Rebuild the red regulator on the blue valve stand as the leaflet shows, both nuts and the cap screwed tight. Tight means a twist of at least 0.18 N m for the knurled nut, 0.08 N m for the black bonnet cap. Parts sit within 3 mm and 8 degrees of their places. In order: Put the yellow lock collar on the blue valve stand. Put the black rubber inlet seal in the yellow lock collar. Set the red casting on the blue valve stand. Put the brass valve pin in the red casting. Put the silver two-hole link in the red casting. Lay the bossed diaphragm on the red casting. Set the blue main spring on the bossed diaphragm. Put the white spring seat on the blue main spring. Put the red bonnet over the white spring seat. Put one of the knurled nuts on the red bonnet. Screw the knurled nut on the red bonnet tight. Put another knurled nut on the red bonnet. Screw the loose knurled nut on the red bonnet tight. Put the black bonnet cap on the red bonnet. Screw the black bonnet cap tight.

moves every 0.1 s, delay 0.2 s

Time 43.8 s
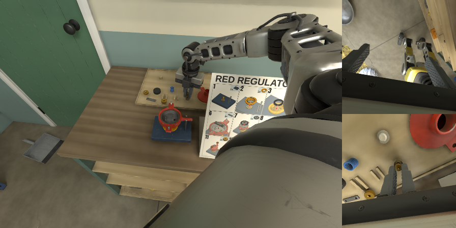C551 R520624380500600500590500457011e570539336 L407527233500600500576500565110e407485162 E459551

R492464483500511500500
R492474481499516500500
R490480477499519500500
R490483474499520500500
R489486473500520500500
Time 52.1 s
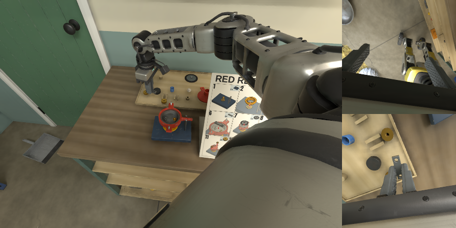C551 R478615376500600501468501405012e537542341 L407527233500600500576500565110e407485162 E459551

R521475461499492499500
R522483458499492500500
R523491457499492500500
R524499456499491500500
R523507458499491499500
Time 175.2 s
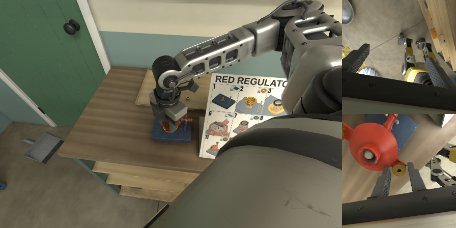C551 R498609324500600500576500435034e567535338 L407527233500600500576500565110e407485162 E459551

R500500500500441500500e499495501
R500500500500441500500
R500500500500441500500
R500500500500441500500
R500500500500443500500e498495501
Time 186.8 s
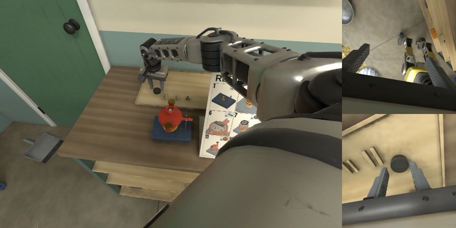C551 R484628394504599514404500526043e530550339 L407526233500600500576500565110e407484162 E459551

hold
hold
hold
R500500501500500500460
R500500501500500500460
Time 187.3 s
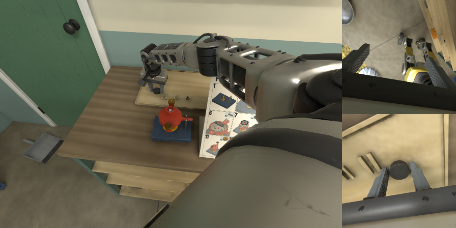C551 R483632394503599514404500526043e528552338 L407526233500600500576500565110e407484162 E459551

R500500500500500500464
hold
hold
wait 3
R500492500
R500479500
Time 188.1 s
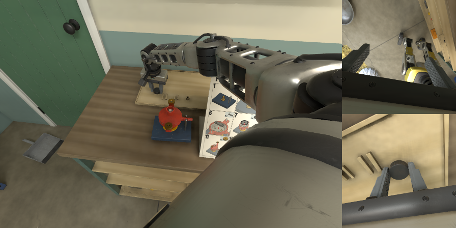C551 R484632394504599514404500526036e528552338 L407526233500600500576500565110e407484162 E459551

R501466496
R503457488
R507455478
R510461467
R512470458
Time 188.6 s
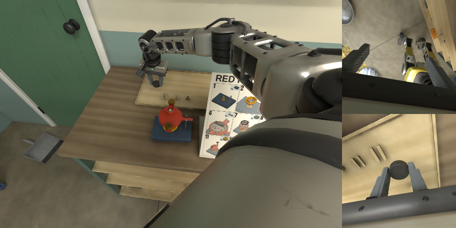C551 R484617391503599514404499526036e536545341 L407526233500600500576500565110e407484162 E459551

R514477453e535486498
R515481451e533487496
R515483450e529490495
R514483449e526494494
R514483450e523494494
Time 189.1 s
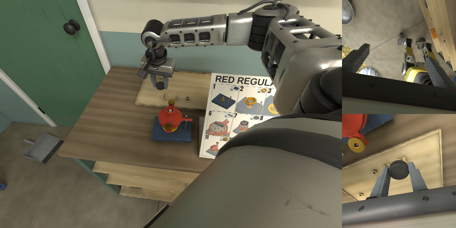C551 R491603367503599515404499526036e556537341 L407527233500600500576500565110e407484162 E459551

R514485451e520495494
R514487453499499499500e516496495
R511496462e510497497
R506510477
R503514490
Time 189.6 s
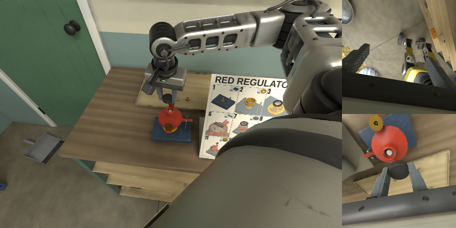C551 R499595342503599514403499525036e568534338 L407527233500600500576500565110e407484162 E459551

R501509496
hold
hold
hold
R500501500
R500503500
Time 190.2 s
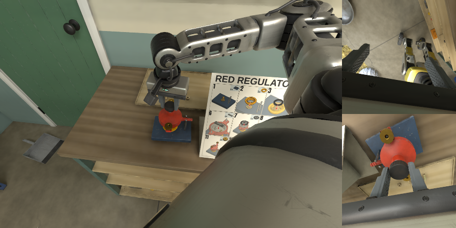C551 R500599338504599514403500526036e569534337 L407526233500600500576500565110e407484162 E459551

R500505500
R501506501501500501500
R501506501
R500506500
R500506500
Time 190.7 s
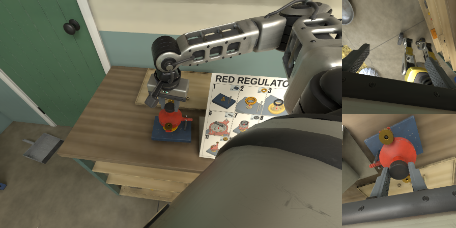C551 R500601338503599514403499525036e569535337 L407526233500600500576500565110e407484162 E459551

R500505500
R500503500
hold
hold
R500501500500500500514
R500501500500500500510
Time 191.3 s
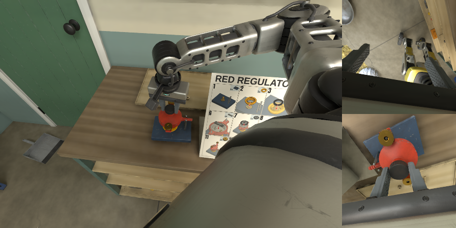C551 R500603338503599514403499525036e569536337 L407527233500600500576500565110e407485162 E459551

hold
hold
R500500500499500500500
R500499500496500501500
R500499500492500502500
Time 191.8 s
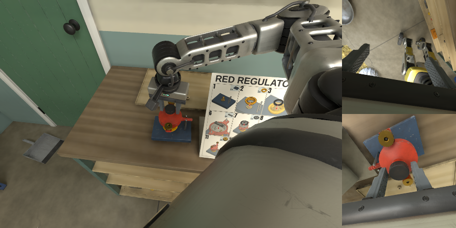C551 R500603338503599514403500525046e569536337 L407526233500600500576500565110e407484162 E459551

R500500501491500503500
R500500500491498502500
R499500500494487501500
R500500500498473500500
R500501500500459500500
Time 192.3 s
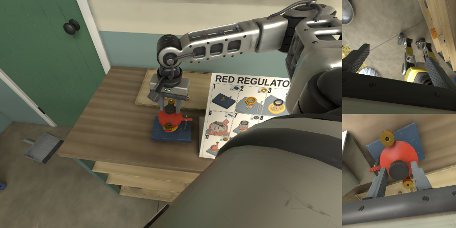C551 R500603338500600500403500522046e571536336 L407526233500600500576500565110e407485162 E459551

R500500500501450500500
R500500500500446500500
R500500500500445500500e498495501
R500500500500445500500
R500500500500445500500
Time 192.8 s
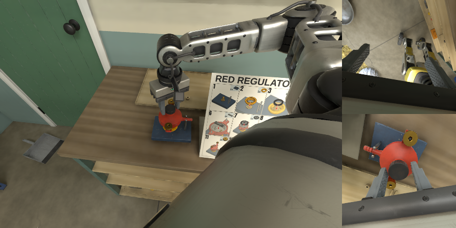C551 R500603338500600500418500443046e571536336 L407526233500600500576500565110e407484162 E459551

R500500500500445500500
R500500500500445500500
R500500500500445500500
R500500500500445500500
R500500500500445500500e501497500
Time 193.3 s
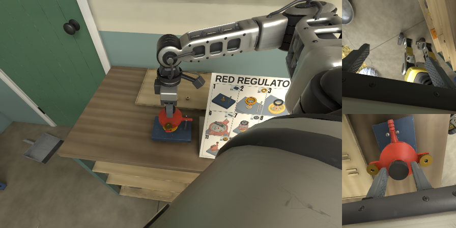C551 R500603338500600500515500401046e571535336 L407527233500600500576500565110e407485162 E459551

R500500500500445500500
R500500500500445500500
R500500500500445500500
R500500500500445500500e499495501
R500500500500445500500
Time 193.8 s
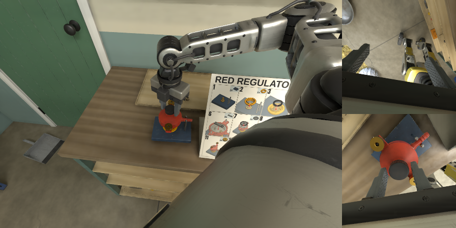C551 R500604338500600501587500452046e571535336 L407527233500600500576500565110e407485162 E459551

R500499500500445500500
R500500500500445500500
R500501500500445499500
R500500500500448499500
R500500500500456500500
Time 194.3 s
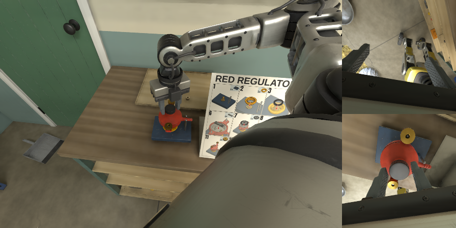C551 R500603338500600500587500549046e571533337 L407526233500600500576500565110e407484162 E459551

R500500500500468500500
R500500500500483500500
hold
hold
R500500500500500500484
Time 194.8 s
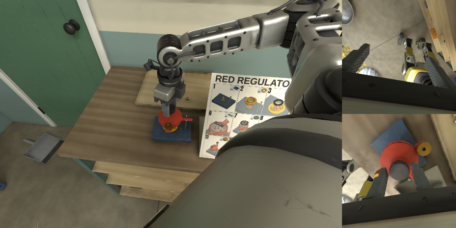C551 R500603338500600500545500589046e570533337 L407527233500600500576500565110e407485162 E459551

hold
R500500500
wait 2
R500500500500509500500
R500500500500522500500
R500500500500536500500e501499500
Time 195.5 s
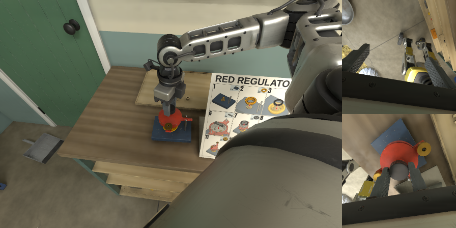C551 R500603338500600500546500589036e571533337 L407527233500600500576500565110e407485162 E459551

R500500500500549500500
R500500500500556500500
R500500500500559500500e501500500
R500500500500559500500
R500500500500559500500
